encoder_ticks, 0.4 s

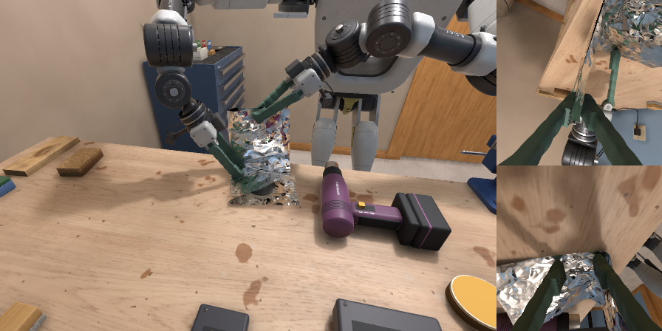R joints 116 51 -114 79 -60 34 13, 550 -367 22, -16 48 -86, -95 -31 0, 40. L joints 89 -9 -72 84 -50 -33 80, 497 -318 151, 23 -75 -62, 95 32 -3, 1. Torso joints 475. Camera 1065 -214 391, -81 -19 -56, -22 98 -1
3370,2626,749,2945,1364,2438,2197,40,3059,1943,1231,3006,1484,1671,2961,1,475

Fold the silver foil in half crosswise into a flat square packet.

3380,2629,752,2949,1354,2439,2197,40,3060,1943,1232,3008,1482,1671,2963,1,475
